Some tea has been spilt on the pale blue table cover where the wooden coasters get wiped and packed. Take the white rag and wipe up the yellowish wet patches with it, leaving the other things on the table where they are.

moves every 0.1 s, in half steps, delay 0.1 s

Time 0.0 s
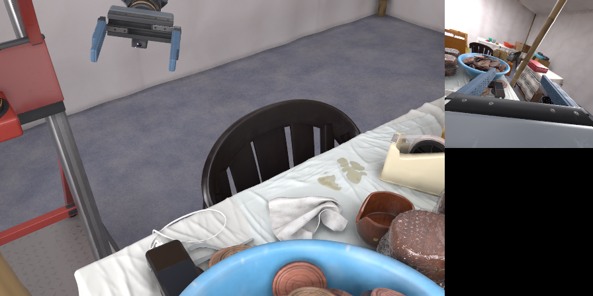C535 R458589445504507400402480494128e385509492

hold
R509506497503496499500
R526514491506492502495
R545526485510486502500
R561538479515480503492
R569544477519478504500
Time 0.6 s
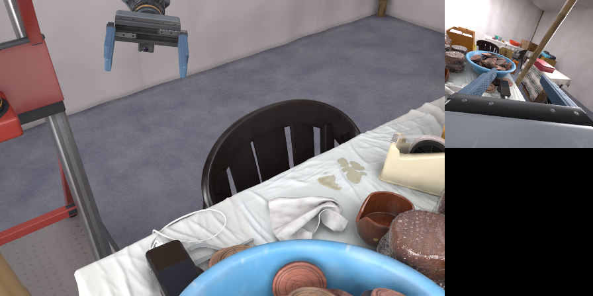C535 R465594443512513402403480486120e385509491

R572548477519476504497
R575550476519474504500
R575552476519474504497
R572554477520474502500
R573556480520474502497
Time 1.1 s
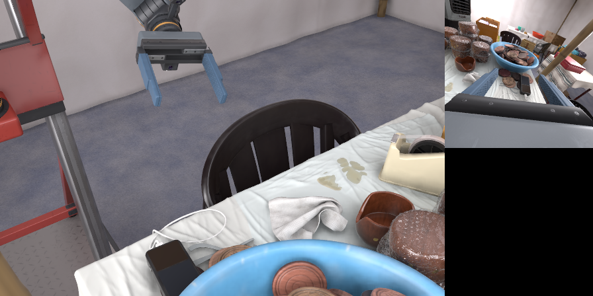C535 R486607436532530410410481462114e389510488

R573558480519474504500
R573558480521474505496
R573560480522476503500
R573562480519476504497
R573564480519474504500
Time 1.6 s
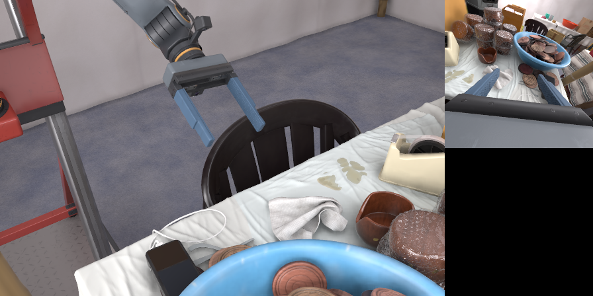C535 R508625430550549428423488438104e399514481

R570564480520474502497
R569564482520476502500
R566564482519476504500
R555554484515480503500
R538540490512484501500
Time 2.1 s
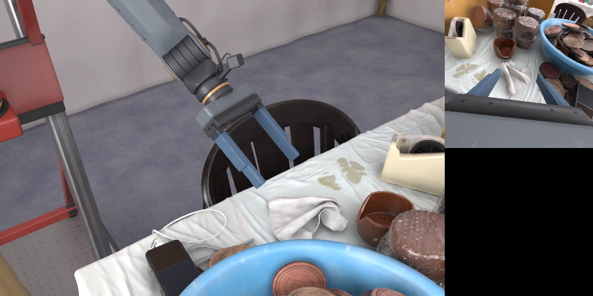C535 R525641425561560448437497423101e409520473

R522522496507490500500
R508508498
hold
hold
R511514491
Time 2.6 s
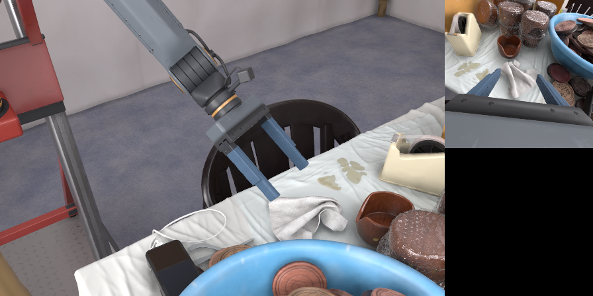C535 R529645424563562454441500419101e413523470

R524530483
R531542480499502497500
R531542480498502496500
R524536483
R516524487
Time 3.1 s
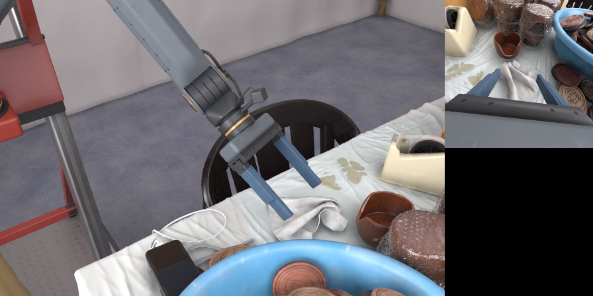C535 R536655419563561453440500420101e423532466

R511520491
R510520492498502499460
R506520495498502499460
R505520496500500500490
R504510498501500498490
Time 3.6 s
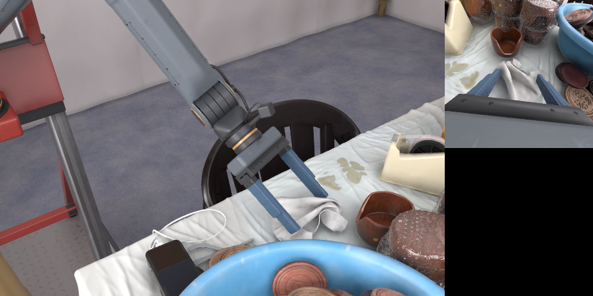C535 R538661417563561452440500420093e427536465

R501504498500500500490
R500500500500500500490
R500498500500500500490
R500500500500500500490
R500500500500500500490
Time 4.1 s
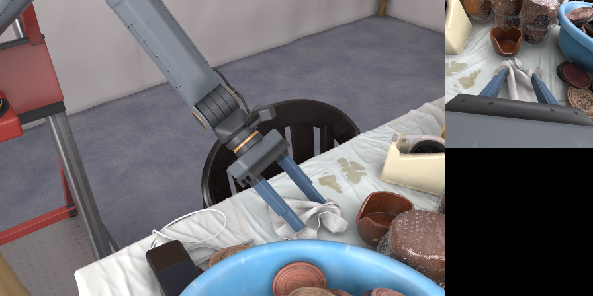C535 R539661417564561452440500420072e428537465

R500500500500500500490
R500498500500500500490
R500500500500500500490
R500500500500500500490
R498500499500500500490
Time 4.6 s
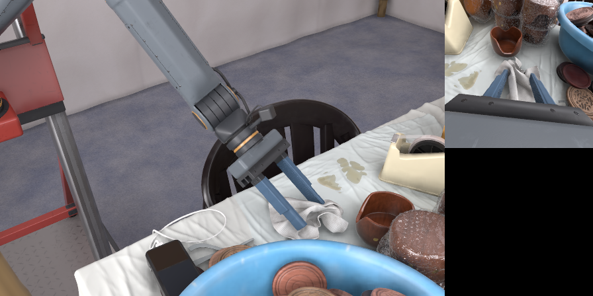C535 R539661417564561452440500420062e428537465

R500498500500500500490
R500500500500500500490
R500500500500500500490
R498500499500500500490
R500500500500500500490
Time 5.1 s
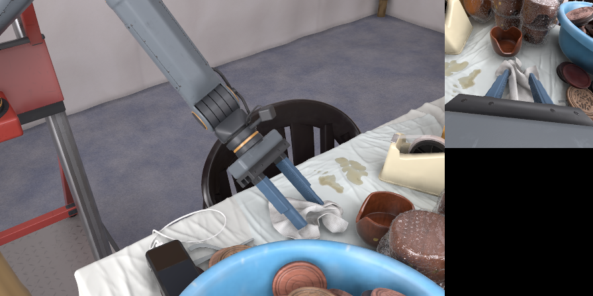C535 R539661417563561452440500420056e428537465

R500500500500500500490
R500500500500500500490
R500496500500500500490
R502480504500500500490
R508462510500498500490
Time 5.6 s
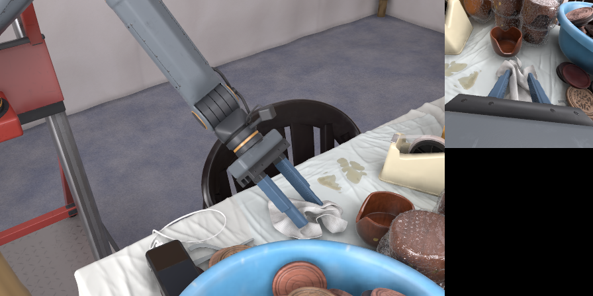C535 R539661417563561452440500420051e428536465

R516452523500496500460
R523454538500494500460
R533470554498490499460
R540492565499488497464
R537514560500490500500
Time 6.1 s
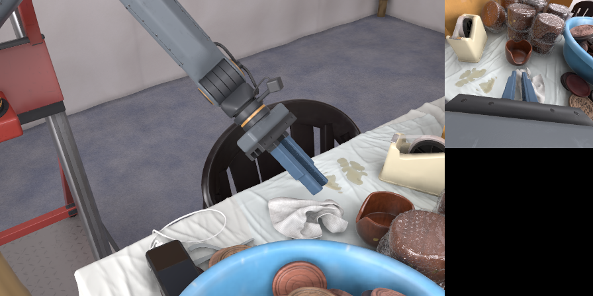C535 R546651429567560457446500416000e425533471

R528524544500494500500
R519534528501496498500
R511538515
R504534508500498500500
R501526503
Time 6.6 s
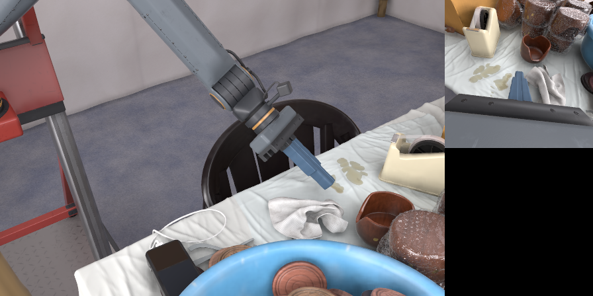C535 R551659437569560459448500414000e430538473

R500514500
R500506500
hold
hold
R495476497500500500540
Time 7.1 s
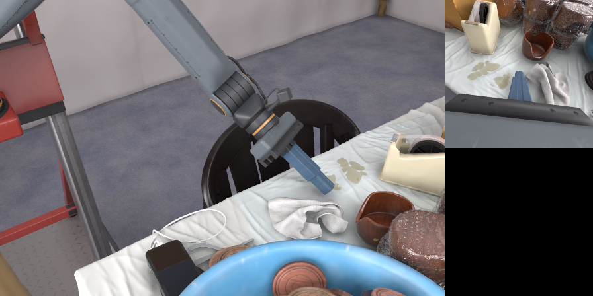C535 R551662437569560459449500414000e432540473

R488452489500502500540
R476444478500504500540
R465450466500506500540
R450466453502508501540
R442486447502510504540
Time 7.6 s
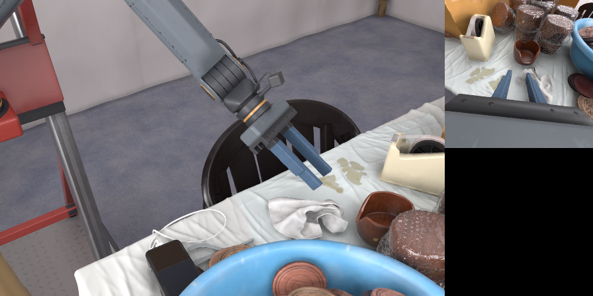C535 R545650431568560457446500416050e425532472

R448498452501510503540
R462500464502508501521
R479500481
hold
hold
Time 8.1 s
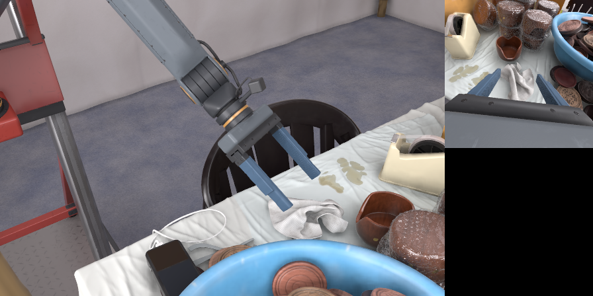C535 R534649421564562454441501419100e418528468

hold
R509518494
R516534487498502499500
R517540485
R515532489
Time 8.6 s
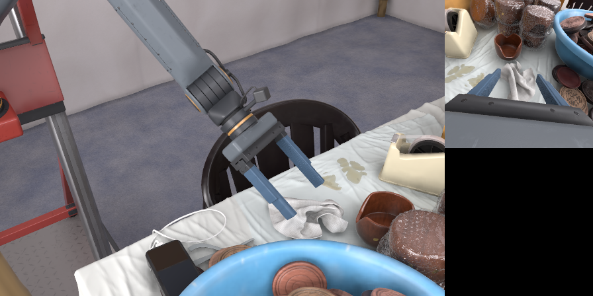C535 R537654420564561453440500420100e422531467

R512528489
R509522494498500499500
R506522495
R506518495
R503512495
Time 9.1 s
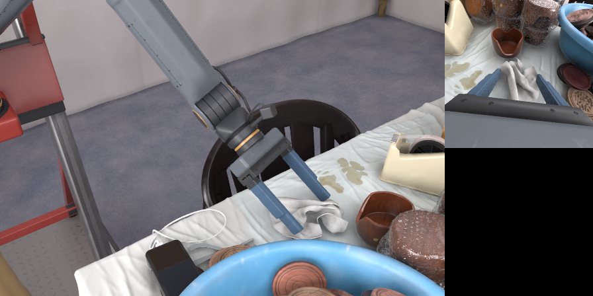C535 R540661417564560452440500420100e428536465

hold
hold
R500500500500500500490
R500500500500500500490
R500500500500500500490
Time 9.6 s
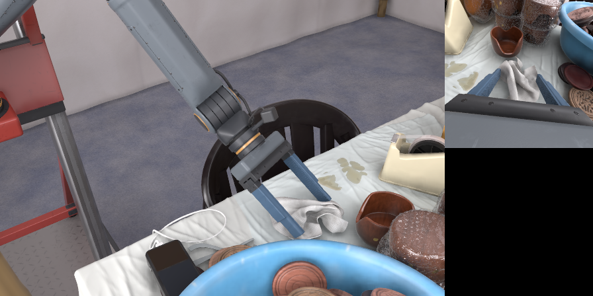C535 R540662417564560452440500420100e429538465

hold
hold
R500498500500500500490
R500498500500500500490
R500500500500500500490
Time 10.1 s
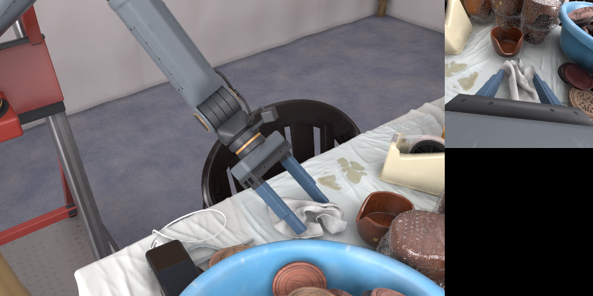C535 R540662417564560452440500420080e429538465

R500500500500500500490
R500500500500500500490
R500500500500500500490
R500500500500500500490
R500500500500500500490
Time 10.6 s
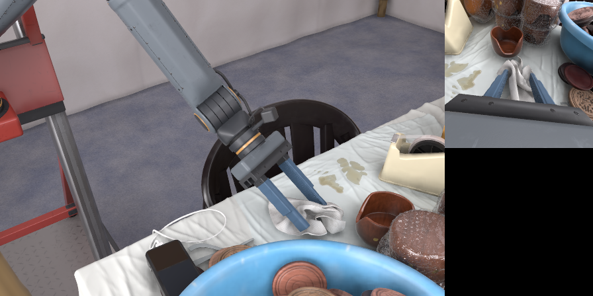C535 R540662417564560452440500420051e429538465

R500500500500500500490
R500500500500500500490
R500498500500500500490
R500498500500500500490
R500500500500500500490
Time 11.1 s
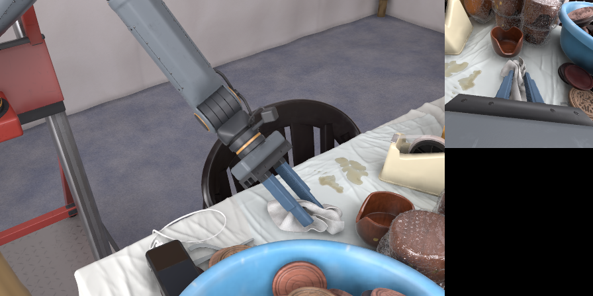C535 R540662417564560452440500420030e429538465

R500500500500500500490
R500500500500500500490
R499500502500500500490
R500500500500500500493
R498500499500500500493
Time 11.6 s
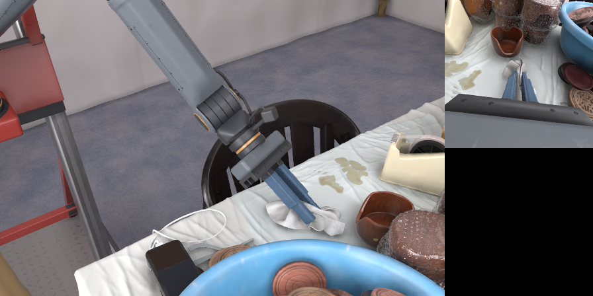C535 R540662417564560452440500420012e429538465

R498500499500500500494
R500500500500500500494
R500500500500500500494
R500500500
hold
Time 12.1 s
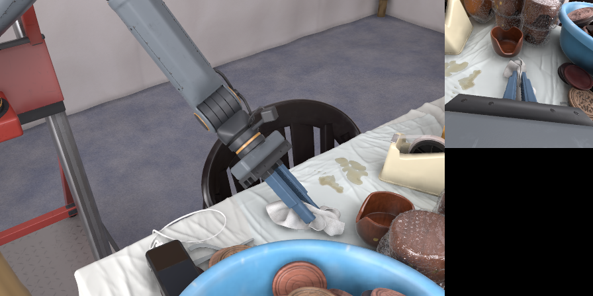C535 R540662417564560452440500420011e429538465

hold
R504476505
R508452513500498500500
R520448534501494498500
R534460553501492498500
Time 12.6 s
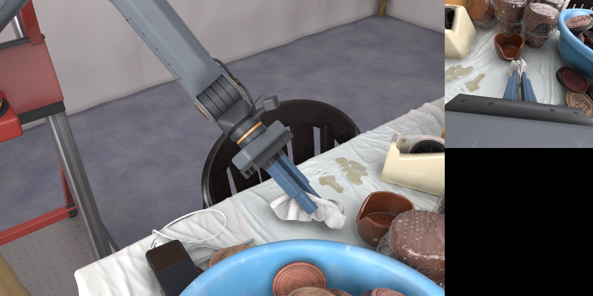C535 R542654421565560454442500419011e425534467

R540482565500490500500
R540508562501488498500
R530534545499490497500
R518544527
R508540513
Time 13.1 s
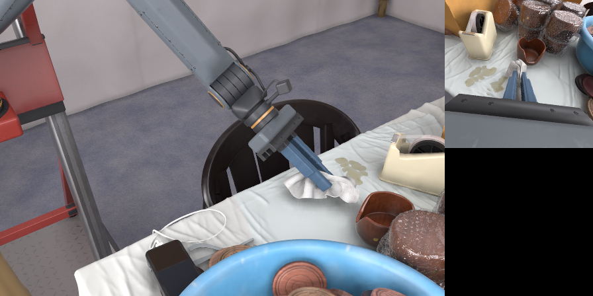C535 R550657434568560458448500415011e429536472

R502530504
R499518502
hold
hold
hold
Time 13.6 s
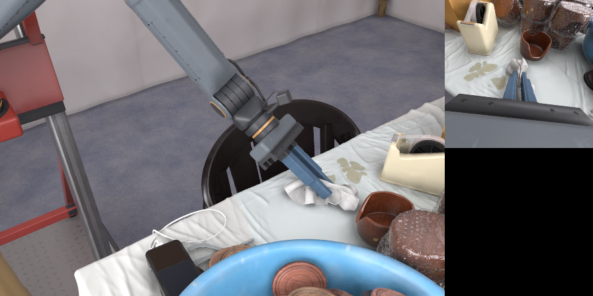C535 R551662435569559458448500415011e433540472

hold
R521504512500496500500
R543506525500494500500
R558504536500494500500
R565504543501492498500
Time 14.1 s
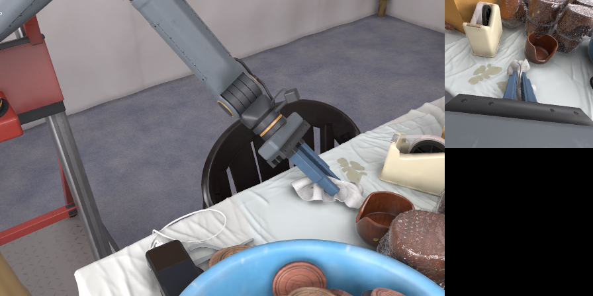C535 R557662438570559459450500414011e434543473

R568504542501490498500
R567504544503490499500
R562504551503490499500
R554504559500490500500
R533504564500490500500
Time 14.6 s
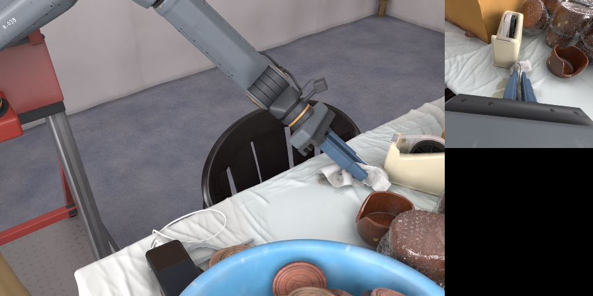C535 R573662450573559464456500410011e441551477

R512504557503490499500
R478504521502496501500
R448504481502504501500
R434504462503506502500
R432504458502506504500
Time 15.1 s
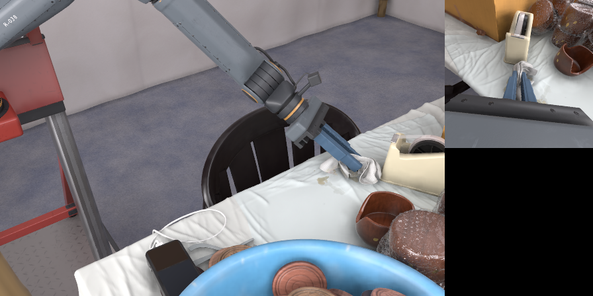C535 R569662456574558466458501409011e440550481

R430504456501508503500
R432504455501508503500
R429504458501508503500
R433504470501506503500
R454504502501500503500
